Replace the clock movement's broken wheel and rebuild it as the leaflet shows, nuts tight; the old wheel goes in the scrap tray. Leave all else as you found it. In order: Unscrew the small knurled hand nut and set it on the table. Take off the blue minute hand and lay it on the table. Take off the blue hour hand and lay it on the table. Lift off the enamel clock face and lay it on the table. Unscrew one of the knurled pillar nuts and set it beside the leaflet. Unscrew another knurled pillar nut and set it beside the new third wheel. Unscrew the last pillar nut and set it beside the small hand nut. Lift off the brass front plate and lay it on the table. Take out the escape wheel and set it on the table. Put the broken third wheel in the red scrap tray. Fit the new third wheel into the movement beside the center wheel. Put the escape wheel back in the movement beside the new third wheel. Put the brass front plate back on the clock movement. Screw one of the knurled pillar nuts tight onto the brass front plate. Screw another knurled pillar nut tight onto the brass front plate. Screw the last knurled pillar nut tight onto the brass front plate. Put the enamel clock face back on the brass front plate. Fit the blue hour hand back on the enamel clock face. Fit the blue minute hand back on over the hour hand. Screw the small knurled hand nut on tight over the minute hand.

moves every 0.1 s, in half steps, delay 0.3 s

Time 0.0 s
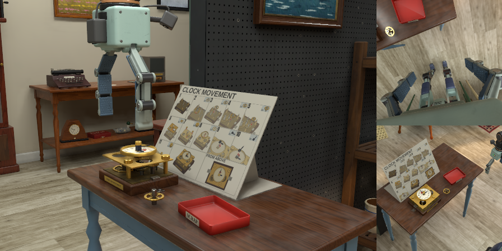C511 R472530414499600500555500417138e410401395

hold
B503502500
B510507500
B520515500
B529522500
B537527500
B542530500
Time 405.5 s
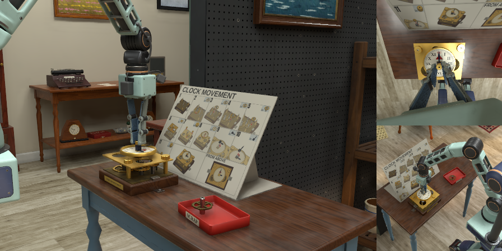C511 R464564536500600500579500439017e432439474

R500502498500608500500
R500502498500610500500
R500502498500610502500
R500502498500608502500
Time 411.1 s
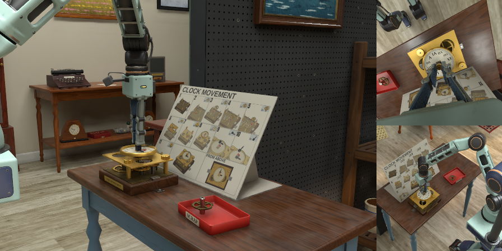C511 R464564536500600500460500592017e454448461

R500500500498610500500
R500500500500608500500
R500500500500610500500
R500500500500612500500
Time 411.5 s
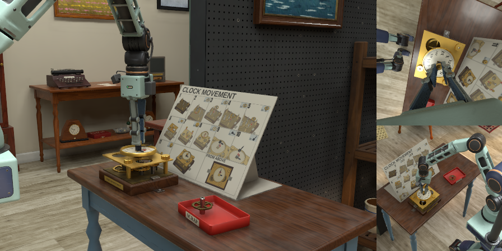C511 R464564536500600500542500591017e446444465

R500500500500610500500
R500500500500610502500
R500500500500608502500
R500500500500610502500
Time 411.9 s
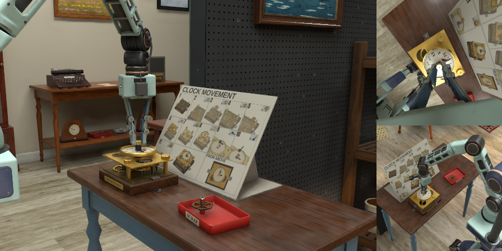C511 R464564536500600500596500530017e439441469

R500500500500610500500
R500500500500612500500
R500500500500610500500
R500500500500610502500
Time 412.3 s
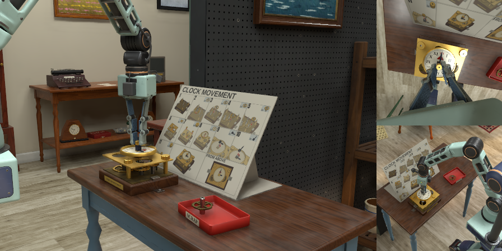C511 R464564536500600501586500448017e433440473

R500500500500610502500
R500500500500608500500
R500500500500608500500e480500513
R500500500500608500500
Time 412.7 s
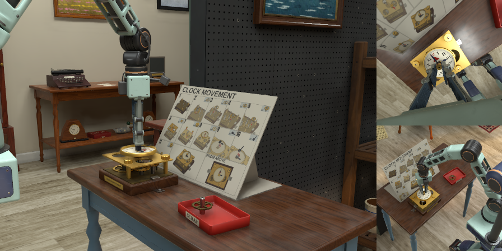C511 R464564536500600500517500401017e427439477

R500500500500610500500
R500500500500612500500
R500500500500610500500
R500500500500610500500
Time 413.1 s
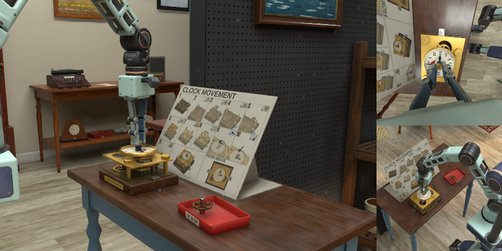C511 R464564536500600500438500421017e422439481

R500500500500602500500
R500500500500562500500
hold
hold
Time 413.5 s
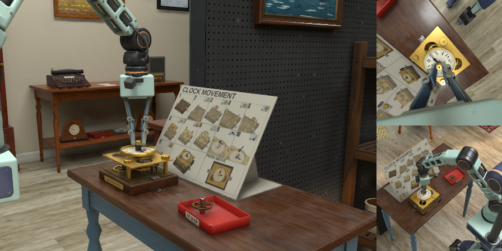C511 R464564536500600500400500495017e416440485

R500500500500500500500
hold
R500500500500500500514
hold
hold
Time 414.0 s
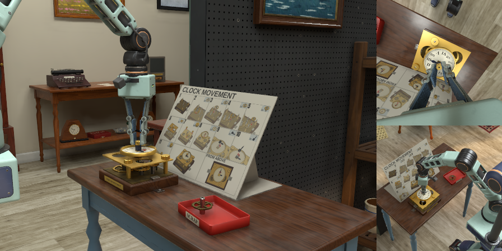C511 R464564536500600500403500523016e414440486

hold
R500500500500492500500
R500500498500452500500
R500500498500412500500
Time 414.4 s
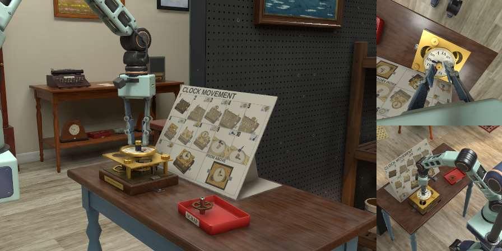C511 R464564536500600500403500522031e414440486

R500500500500394500500
R500500502500388500500
R500500502500390500500
R502500500500392500500
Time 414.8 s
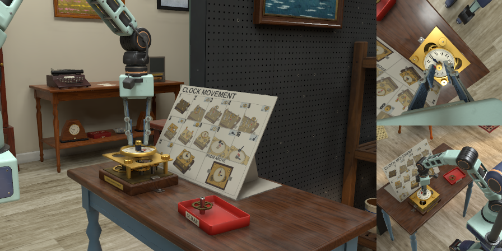C511 R464564536500600500403500477031e417440485

R502500500500392498500
R500500500500388498500
R498500500500390500500
R500500500500390500500
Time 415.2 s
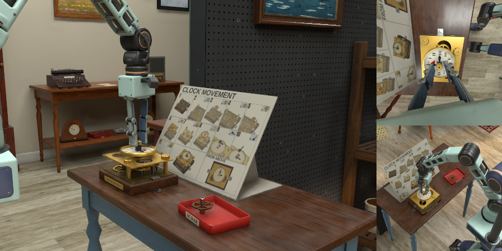C511 R464564536500600500453500412031e422439481

R500500500500390500500
R500500500498388500500
R500500500500392500500e531506481
R500500500500392500500
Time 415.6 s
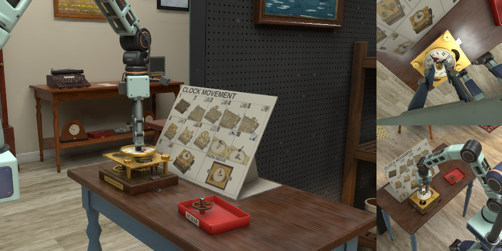C511 R464564536500600500524500403031e428439477

R502500498500392498500
R500500500500392498500
R498500500500390500500
R500500500500390500500
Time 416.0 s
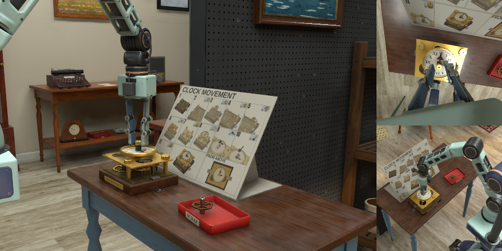C511 R464564536500600500593500464031e434440473

R502500500500390500500
R500500500500390500500
R500500500500388498500
R500502500500390498500e535516480
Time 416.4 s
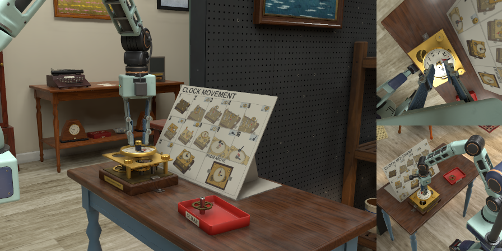C511 R464564536500600500589500545031e440441469

R500500500500390500500
R500500500500390500500
R500500500500390498500
R500500498500400498482
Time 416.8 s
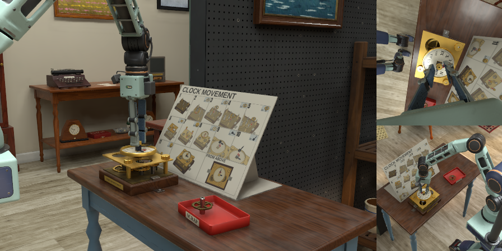C511 R464564536500600500535500594031e447444465

R500502500500438500500
hold
R500500500500498500500
R500500500500508500500
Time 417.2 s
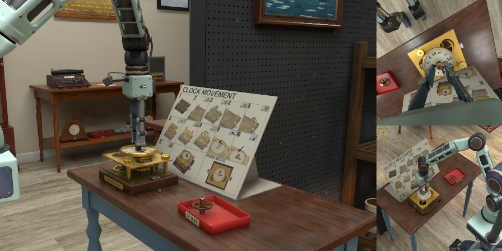C511 R464564535500600500450500587024e454448461

R500500500500548500500
R500500500500590502500
R500500500500608502500
R500500500500610500500
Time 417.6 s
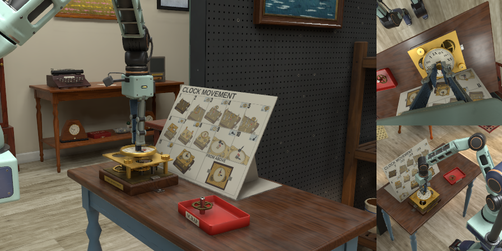C511 R464564536500600500453500588017e454449461

R500500500498612500500
R500500500498610500500
R500500500500608500500
R500500500500610500500
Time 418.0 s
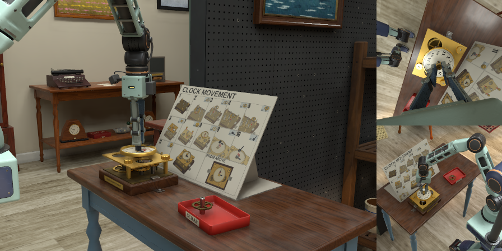C511 R464564536500600500532500595017e448445464

R500500500500610500500
R500500500500608500500
R500500500500608502500
R500500500500610502500
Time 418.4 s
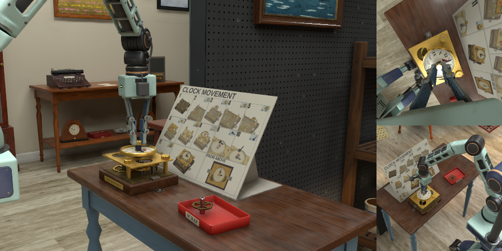C511 R464564536500600500592500539017e441442469

R500500500500610500500
R500500500500608500500e478498514
R500500500500610500500
R500500500500610502500
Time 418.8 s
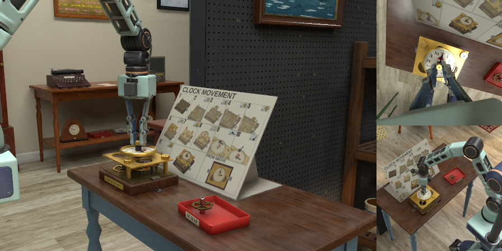C511 R464564536500600501594500467017e434440473

R500500500500610502500
R500500500500610500500
R500500500500612500500
R500500500500610500500
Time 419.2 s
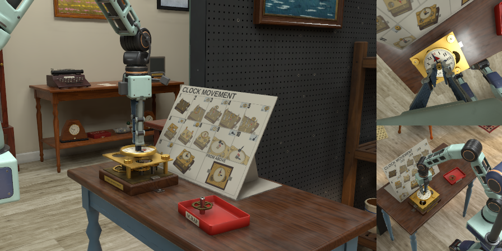C511 R464564536500600500529500404017e429439476

R500500500500610500500
R500500500500608500500
R500502500500610500500
R500502500500608500500
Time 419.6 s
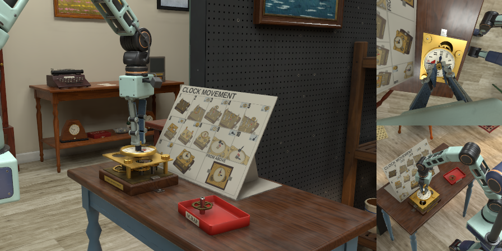C511 R464564536500600500455500411017e423439480

R500502500500610500500
R500502500500602500500
R500502500500564500500
R500502500500522500500
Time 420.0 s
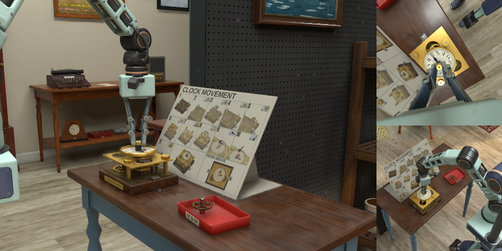C511 R464564536500600500401500483017e418440484

hold
hold
R500502500500498500514
hold
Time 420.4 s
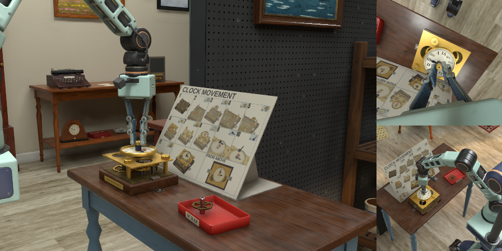C511 R464564536500600500403500523016e414441487

hold
hold
R500498500500492500500
R500498500500454500500
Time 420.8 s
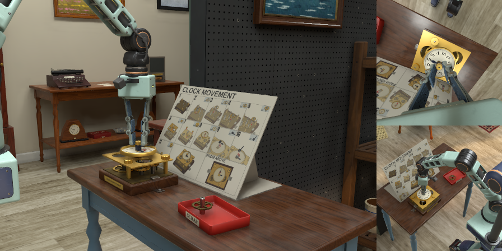C511 R464565536500600500402500522029e414441487

R500500500500412500500
R500500500500390500500
R500500500500388500500
R500500500500390500500
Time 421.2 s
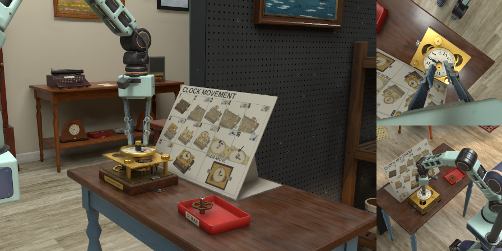C511 R464564536500600500400500507031e415441486

R500500500500388500500
R502500500500386498500
R500500500500388498500
R500500500500392500500e533500478
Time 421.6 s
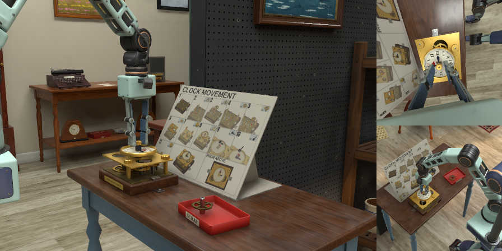C511 R464565536500600500436500423031e421440482

R500498500500388500500
R502500500500388500500
R498500500500390500500
R500500500500390500500
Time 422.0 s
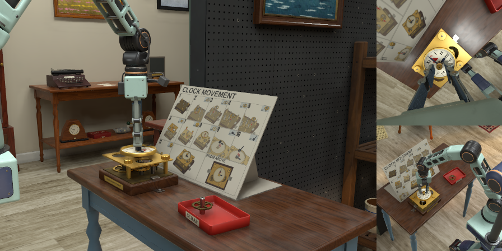C511 R464565536501600500505500400031e427439478

R500500500500388500500
R500500500500388498500
R500500500500388498500
R500500500498390500500
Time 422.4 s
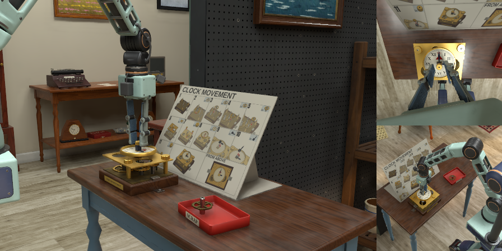C511 R464564536500600501585500448031e433440473

R502500500498388500500
R500502500500388500500
R500500500502388500500
R500500500500390498500
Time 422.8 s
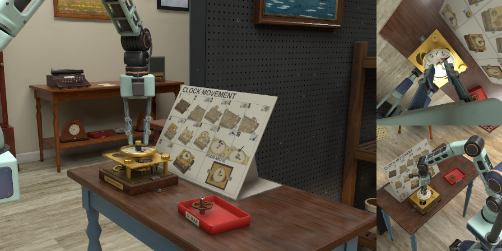C511 R464564536500600500595500530031e439441470

R500500500500396498482
R500500500500436500500
hold
R500500500500498500500
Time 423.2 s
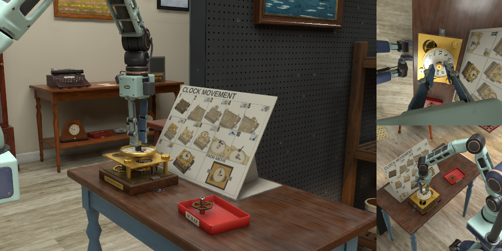C511 R464564536500600500540500591030e445444466

R500500500500508500500
R500500500500550500500
R500500500500592500500
R500500500500610500500
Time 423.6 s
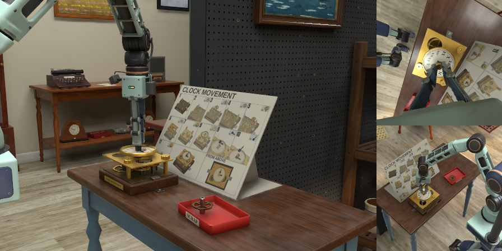C511 R464564536500600500523500597017e448445465

R500500500500612502500e474490516
R500500500500614502500
R500500500500616500500
R500500502500614500500
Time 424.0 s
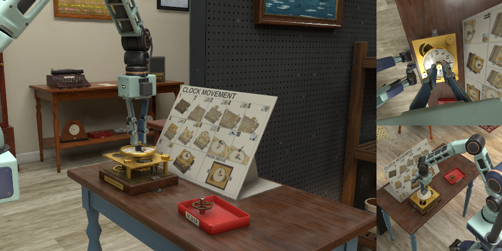C511 R464564536500600500579500561017e443443468

R500500502500614500500
R500500502500614500500
R500500502500614502500
R500500502500612502500
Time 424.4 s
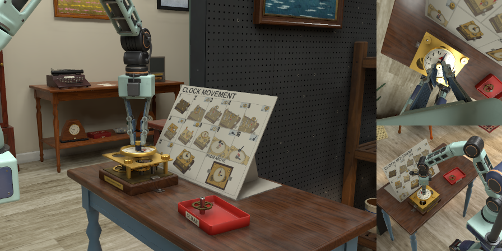C511 R464564536500600500598500479016e436441471

R500500502500608500500
R500500502500588500500
R502500500500566500500
R502500500500556500500
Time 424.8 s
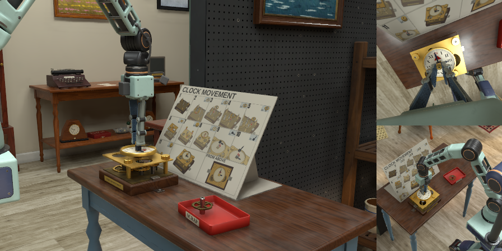C511 R464564536500600500547500412017e430440476

R502500500500556500500
R502500500500554500500
R502500500500554500500
R500500500500554498500
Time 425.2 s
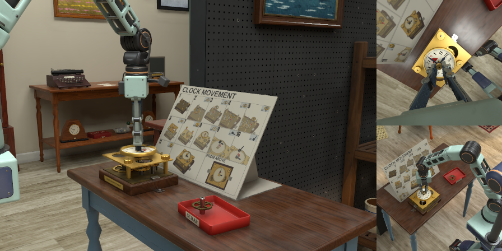C511 R464564536500600500497500400017e426439478

R500500500500552498500
R500500500500486500500
R500500500500464502500
hold
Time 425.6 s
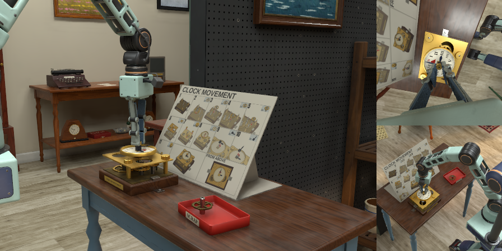C511 R464564536500600500457500410017e423439480

hold
hold
R500500500500538500500
R500500500500578500500
R500500500500592500500
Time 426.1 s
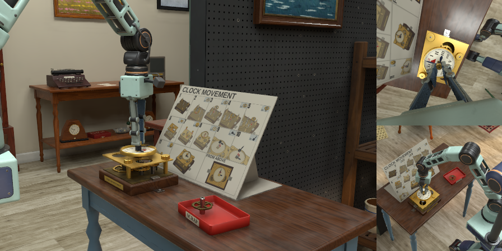C511 R464564536499600500467500406017e424439480

R500500500500584500500
R500500500500552500500
R500500500500518500500
hold
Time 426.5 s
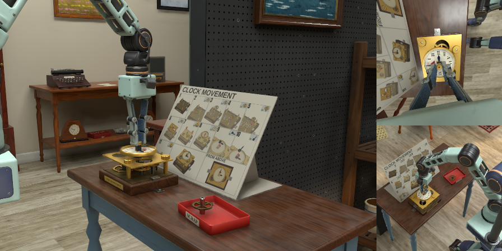C511 R464564536499600500428500430018e421440482

hold
R500500500500500500513
hold
hold
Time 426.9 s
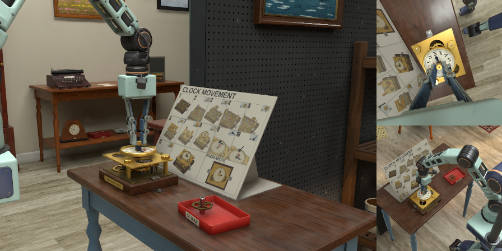C511 R464564536499600500414500449018e419440483

hold
hold
hold
R500492500
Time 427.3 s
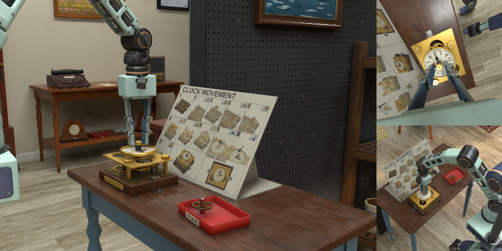C511 R464564536499600500414500449031e419440483

R500480500500500500509
R500462500
R500444500500500500517
R500428500
R500420500500500500512
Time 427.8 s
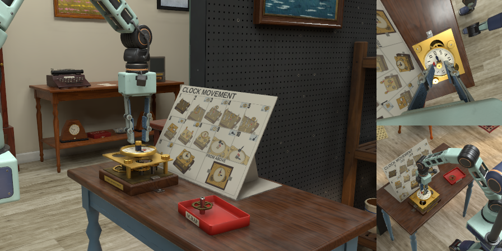C511 R464561536499600500414500449038e419439482

R500428498
R500440500498500500505
R500456500
R500474500
